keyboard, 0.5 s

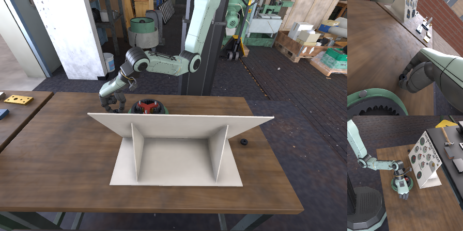R -245 490 561, 0 100 0, -100 0 -5, 8, tips 19 37 148, 21 76 150, 8 52 82, -13 49 73. Base. Camera 511, 2 68 74, 100 -4 0

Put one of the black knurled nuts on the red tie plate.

> d13 r58 w2 x8 middle 0 1 -4 ring 0 1 -3
